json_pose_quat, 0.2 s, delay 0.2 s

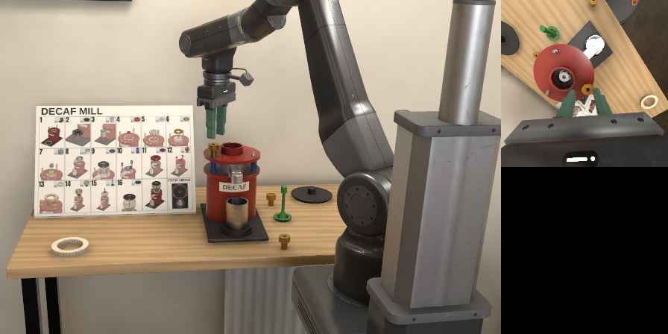R 557 238 245, 1 0 -100, -78 62 0, 34. Base. Camera -926 435 652, 93 -18 -32, -18 -98 3
{"arm": {"position": [0.557, 0.238, 0.245], "rotation": [0.003, -0.435, 0.900, 0.001], "gripper": 0.034}, "base": [0.000, 0.000, 0.000]}

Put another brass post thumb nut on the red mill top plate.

{"arm": {"position": [0.582, 0.193, 0.245], "rotation": [0.001, -0.657, 0.754, 0.001], "gripper": 0.040}}
